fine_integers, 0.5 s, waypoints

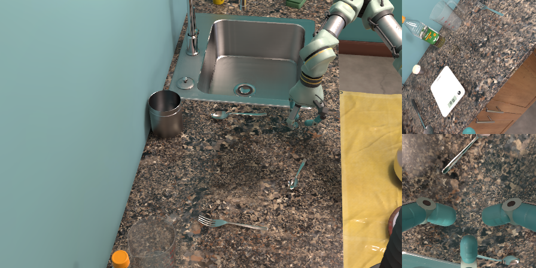R 261 -476 1064, 15 -1 -99, 68 -72 11, 29, tips 0 -23 133, 20 11 132, -20 11 132. L 395 71 1251, 46 -74 -50, -89 -40 -23, 142, tips 0 82 147, 71 -41 147, -71 -41 147. Camera 1139 314 2196, -39 -58 -71, -81 59 -3
26137,-47556,106397,28512,11453,2089,2916,0,-2257,13259,1958,1125,13239,-1959,1124,13241,39464,7064,125131,19528,-14633,13199,14210,0,8201,14657,7110,-4105,14652,-7109,-4105,14652

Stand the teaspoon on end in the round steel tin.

28928,-43396,101446,26736,14836,6730,2849,0,-2205,13256,1995,1188,13260,-1991,1189,13260,39367,7101,125127,19527,-14631,13207,14210,0,8201,14657,7110,-4104,14652,-7109,-4105,14652
